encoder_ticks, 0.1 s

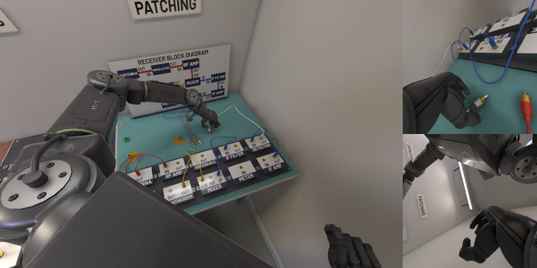R joints -51 11 17 135 158 -60 -154, 277 -187 1086, 91 42 8, -24 35 91, 12, tips 14 22 90, 14 57 91, 5 36 63, -8 34 55, -18 33 50. L joints 79 49 -110 78 124 -35 -59, 549 221 875, 0 0 -100, -42 91 0, 12, tips 15 -22 91, 14 -57 92, 5 -37 62, -8 -34 55, -18 -33 50. Torso joints 786. Base. Head 29 53. Camera 117 36 1448, 53 29 -80, 48 -88 0
1473,2172,2237,3586,3841,1371,297,12,14,22,90,14,57,91,5,36,63,-8,34,55,-18,33,50,2947,2602,800,2940,3463,1654,1376,12,15,-22,91,14,-57,92,5,-37,62,-8,-34,55,-18,-33,50,786,0,0,2048,2373,2652

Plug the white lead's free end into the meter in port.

1473,2172,2237,3586,3841,1371,297,12,14,21,91,14,57,91,5,36,63,-8,34,55,-18,33,49,2918,2593,814,2918,3470,1654,1337,13,15,-21,91,14,-57,92,5,-37,62,-8,-34,55,-18,-33,49,786,0,0,2048,2373,2652
